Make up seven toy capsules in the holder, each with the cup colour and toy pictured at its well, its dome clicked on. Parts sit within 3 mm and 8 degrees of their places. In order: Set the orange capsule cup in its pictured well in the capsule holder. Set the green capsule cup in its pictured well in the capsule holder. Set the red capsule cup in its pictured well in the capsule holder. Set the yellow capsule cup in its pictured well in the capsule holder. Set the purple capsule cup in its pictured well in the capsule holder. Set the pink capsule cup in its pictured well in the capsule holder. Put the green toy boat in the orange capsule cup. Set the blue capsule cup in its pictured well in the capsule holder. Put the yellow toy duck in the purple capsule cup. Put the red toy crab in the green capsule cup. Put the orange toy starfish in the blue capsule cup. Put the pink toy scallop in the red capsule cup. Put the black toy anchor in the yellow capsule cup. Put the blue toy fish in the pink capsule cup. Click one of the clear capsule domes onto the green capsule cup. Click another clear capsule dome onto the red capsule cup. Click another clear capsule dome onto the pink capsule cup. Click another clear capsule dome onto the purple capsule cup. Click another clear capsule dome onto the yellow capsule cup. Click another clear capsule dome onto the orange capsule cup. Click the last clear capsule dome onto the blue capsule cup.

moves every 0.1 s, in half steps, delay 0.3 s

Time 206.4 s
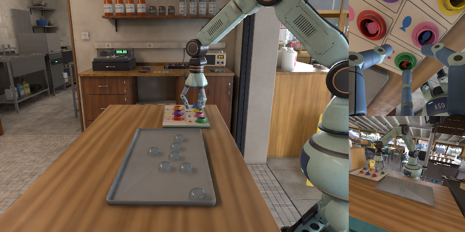C517 R519575527500600500599500514052t500466647i529517647m471517647e580462490

R460500379498438498500
R460504381498438500500
R460512385498438500500
R464522395498440500500
R477530428498454500500
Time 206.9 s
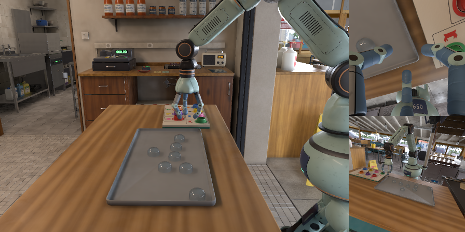C517 R508575494501600501575499566052t500466647i529517647m471517647e576461476

R487534466498470502500
R494524490498486502500
R500512498
R500502500500500500500
hold
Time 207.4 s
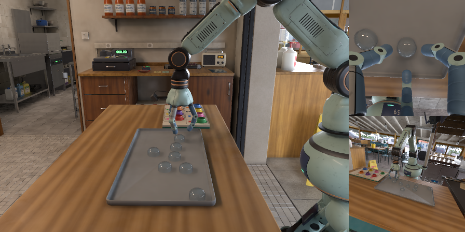C517 R502582478501600500545499589052t500466647i529517647m471517647e570465470

hold
R500520502
R500538502t500501500i499499500m502499500
R502540502t500504499i494497498m506497498
R500530500t500501500i499499500m501499500
R502516500t500504499i495497499m505497499
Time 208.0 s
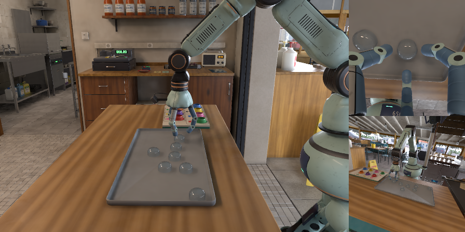C517 R502585478501600500545499589052t500466647i529517647m471517647e568467470

Rt500500501i501500501m499501501
R500500500m499501500
Rt500504500i497498500m504498500
Rt500506500i496498500
hold
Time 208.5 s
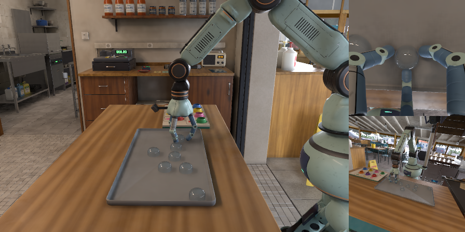C517 R502590478501600500545499589045t500469647i526515646m474515647e566469471

Rt500502500i496498500m504498500
Rt500503499i496498499m503498499
Rt500506498i493496497m507496497
hold
Rt500505498
